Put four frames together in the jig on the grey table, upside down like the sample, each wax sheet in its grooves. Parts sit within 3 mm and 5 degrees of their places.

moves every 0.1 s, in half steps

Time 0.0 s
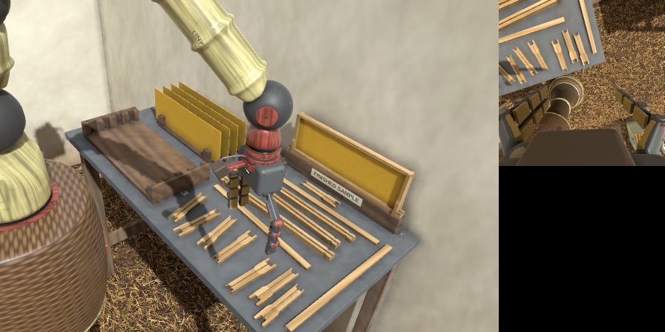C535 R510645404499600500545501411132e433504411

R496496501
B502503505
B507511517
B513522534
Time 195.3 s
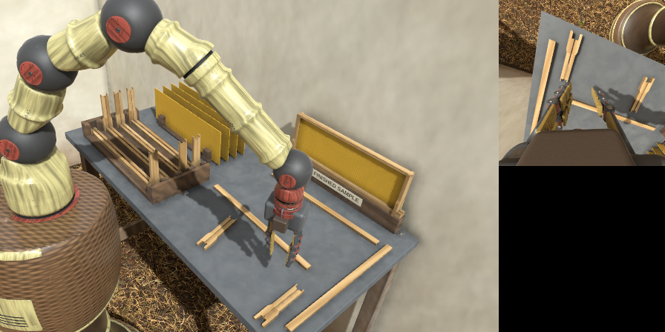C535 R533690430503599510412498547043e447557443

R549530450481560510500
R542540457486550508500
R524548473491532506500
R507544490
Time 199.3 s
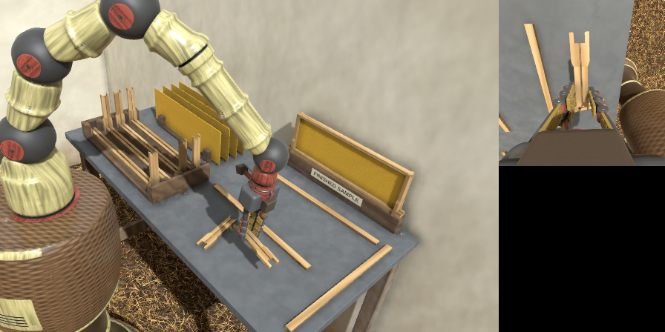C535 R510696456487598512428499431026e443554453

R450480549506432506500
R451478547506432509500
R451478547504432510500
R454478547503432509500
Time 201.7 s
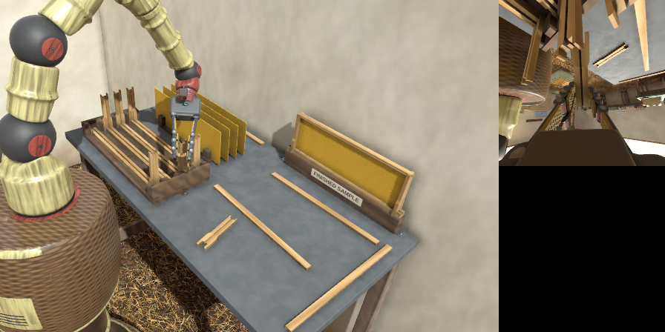C535 R460674510503561421600501505026e415551512

R478488521482478496500
R458480540463456494500
R448476553453448489500
R453478552454450484500
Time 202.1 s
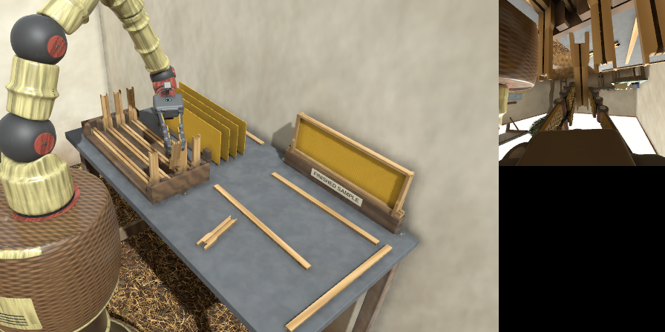C535 R452670519531538413594500534026e407555523

R457484547455450480500
R458498543458452477500
R463528539464458477500
R471556534472466480500
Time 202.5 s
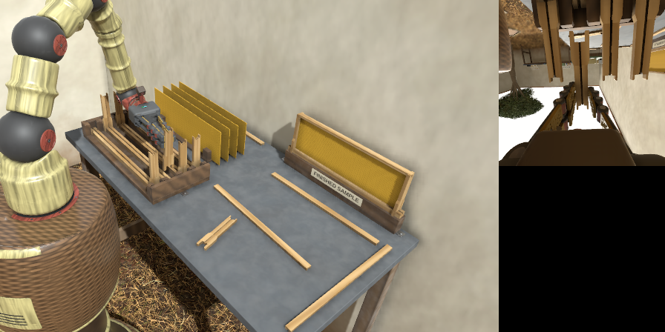C535 R444673528563506422578500563026e393569540

R484562518483480488500
R496552504
R501528496
R503508494
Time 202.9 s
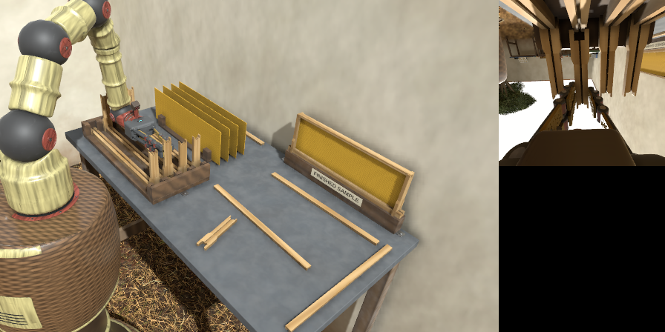C535 R443683530567499426574501567026e390582549

hold
hold
hold
hold
R503498497
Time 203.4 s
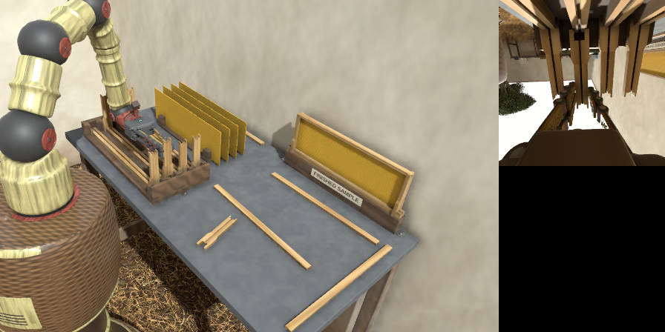C535 R443683530567500426574501567026e390582549

R504496496
hold
hold
hold
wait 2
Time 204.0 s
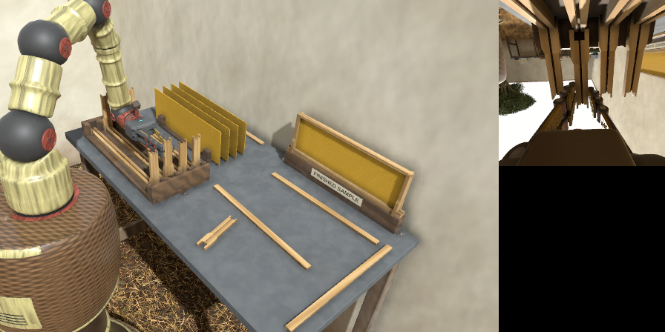C535 R443683530567500426574501567026e391582549

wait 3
R501498496
R504500493
R506504492
R507506493
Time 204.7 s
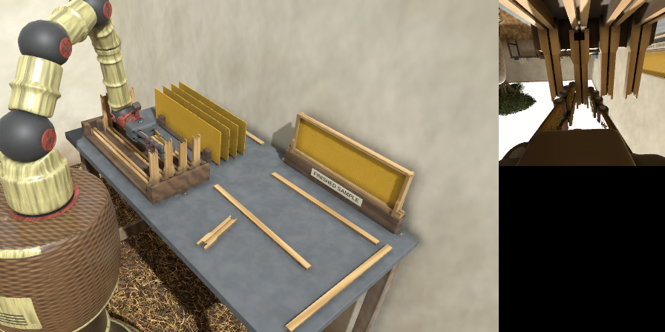C535 R444683529567500426574501567026e391582549

R504506496
R501506496
R501506496
R500508497
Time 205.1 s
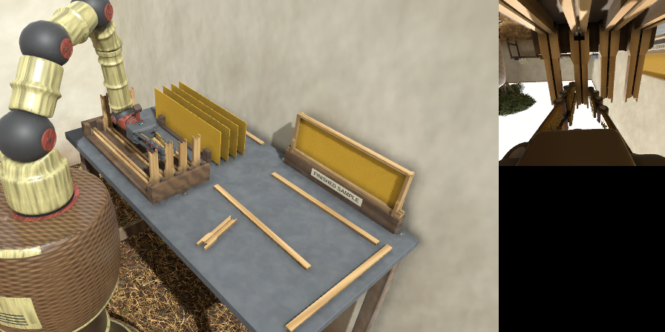C535 R444685529567500426574501567026e392584550

R500508497
R501508499
R501508499
R501508499
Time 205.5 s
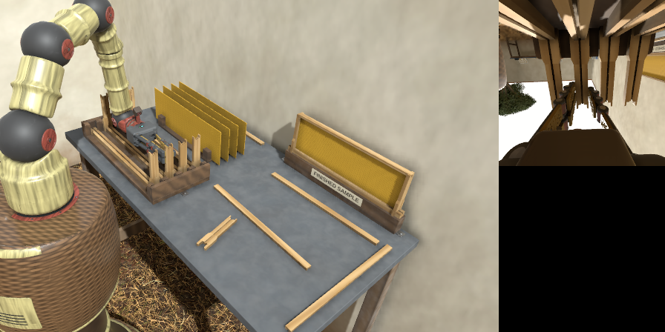C535 R444688529567500426574501567026e392586551

R499506499
R499506499
R500508497
R500498497500500500500
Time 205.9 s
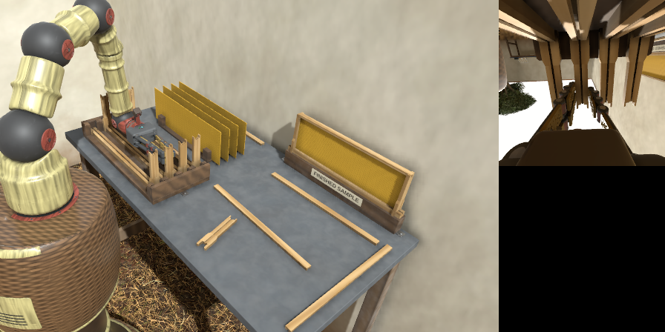C535 R444688529567499426574501567026e392588552

R501498496501500501500
hold
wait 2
R501498499
R501496499
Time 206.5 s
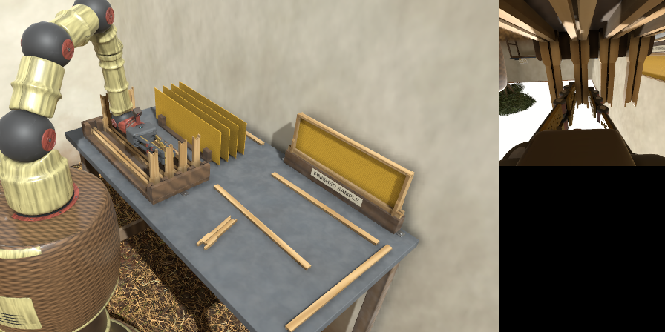C535 R444688529567499426574501567026e392587551

R501488499
R500480497
R500476497
R500476497
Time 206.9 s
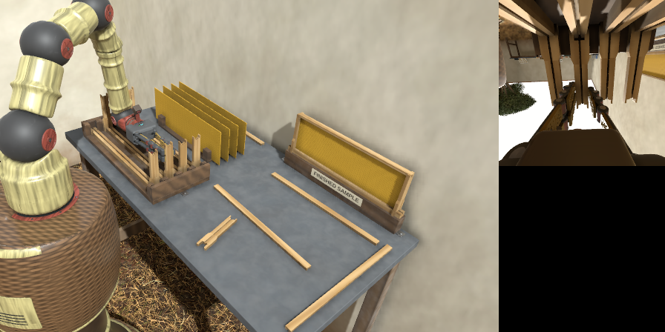C535 R444685529567500426574501567026e392584550

R497480500
R494486503
R497492503
R500494500
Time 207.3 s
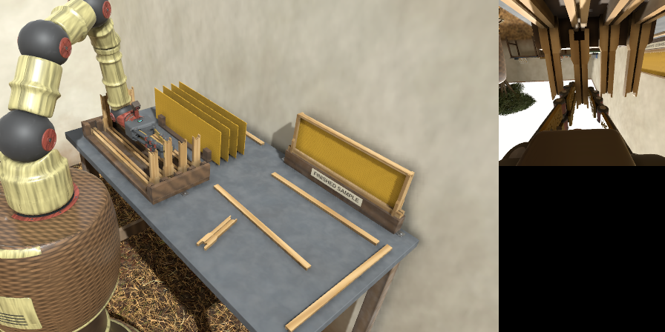C535 R443682530567500426574501567026e391582549

hold
hold
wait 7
R501498496
R504500493
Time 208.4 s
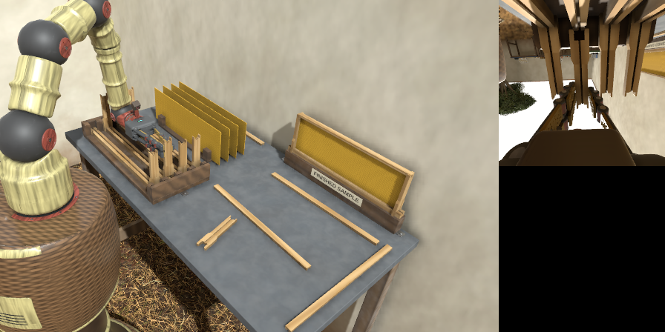C535 R443682529567500426574501567026e391582549

R507502493
R506506494
R503508497
R500508497
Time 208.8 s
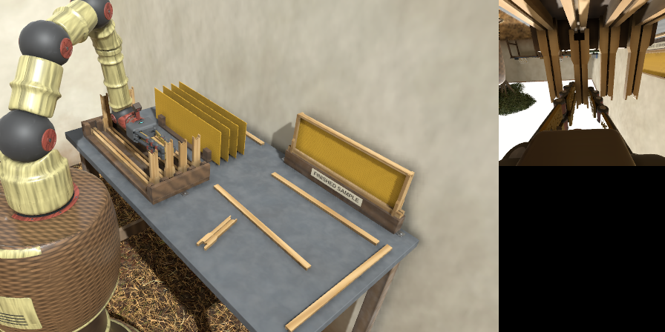C535 R444684529567499426574501567026e392583550

R500508497
R500508497
R499508499
R500508500
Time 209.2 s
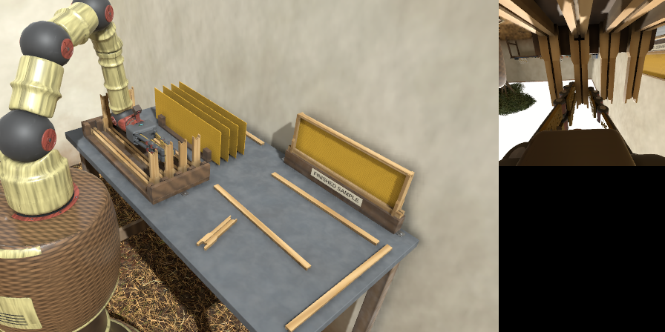C535 R444686529567499426574501567026e392585551

R501508499
R501508499
R500506497
hold
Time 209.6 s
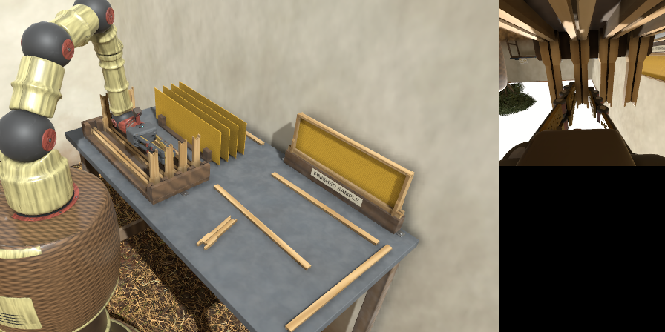C535 R444688529567499426574501567026e392587551

R500500497
R500500497501500501500
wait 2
R501498499500500500500
hold
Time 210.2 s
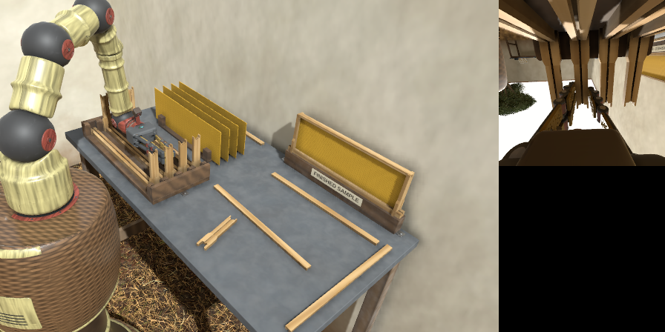C535 R444688529567499426574501567026e392587551

hold
hold
R500498497500500500514
hold
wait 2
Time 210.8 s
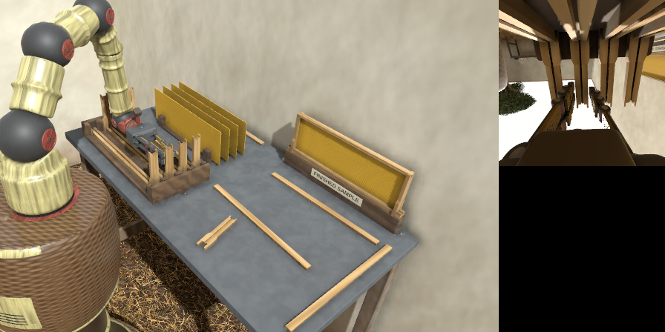C535 R444688529567499426574501567035e392587552

hold
hold
hold
hold
hold
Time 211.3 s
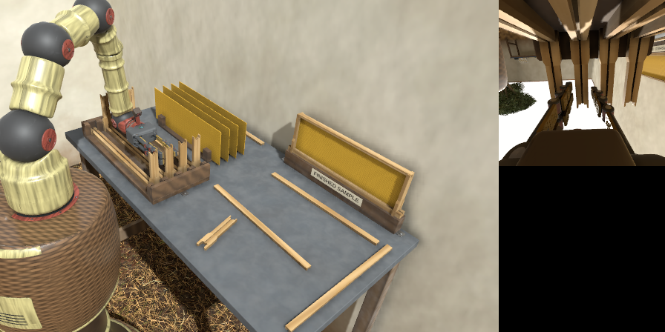C535 R444688529567499426574501567040e392587552

R486484514503500500500
R471466531
R458440543
R458420540503504503503
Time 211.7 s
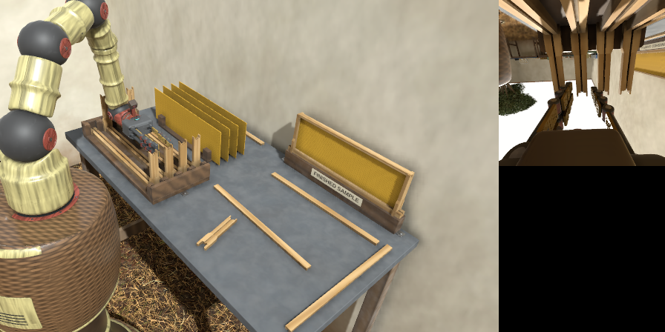C535 R438682535567500426574500567040e387582550

R483416517514518512500
R512426486527532522500
R530452471535542525500
R532476469542548523500
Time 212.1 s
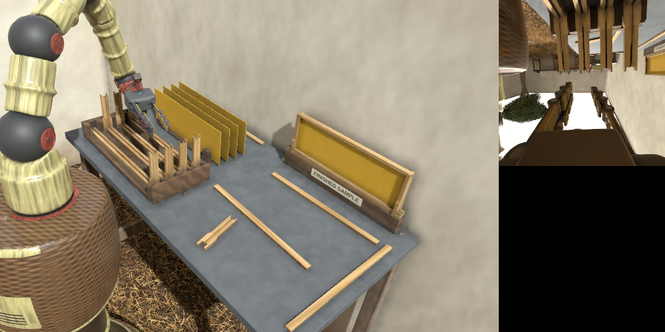C535 R438667535550522416586500551042e391563537

R529494472545550520500
R526496475546548516500
R526498472544550511500
R526496472542552506500
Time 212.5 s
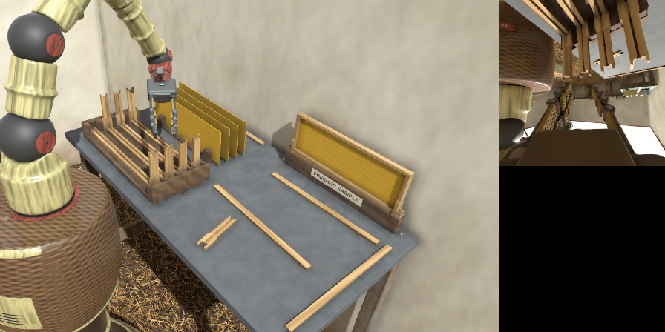C535 R444667530513554417599500516043e403552521

R526498472541554502500
R526498472540554498500
R529498472535556493500
R527496474533558491500
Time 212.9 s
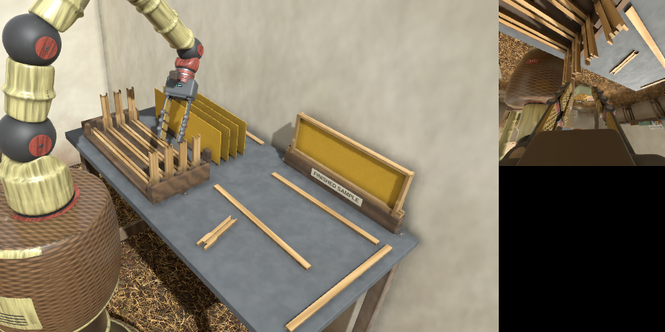C535 R450667524483576437597500475043e411544505

R527496474530560488500
R527496474526562486500
R526496472521562485500
R526496472517562483500
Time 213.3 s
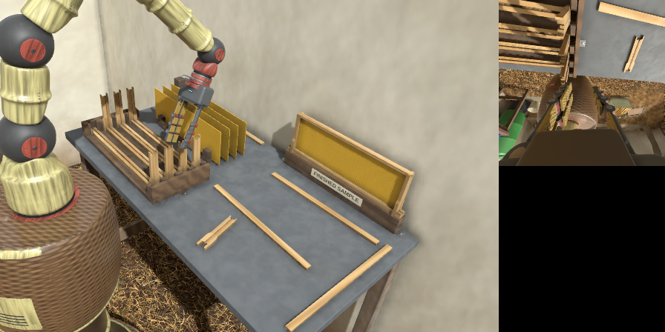C535 R457667518469588465575501434043e413540491

R527494474513564482500
R527494474509564483500
R527496474507564485500
R530496474504566485500
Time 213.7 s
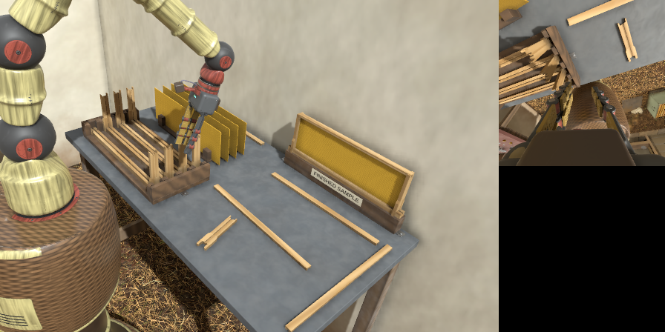C535 R463667513469594488535500406043e412536481

R529496472503566486500
R527494474502566487500
R527494474500566489500
R527494474499566490500
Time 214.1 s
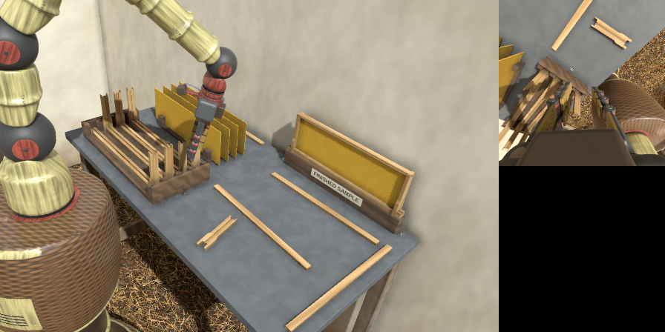C535 R470666508476597504485500401043e409535474

R529496472497566491500
R529496472496568493500
R527496474494568494500
R527494474493566493500
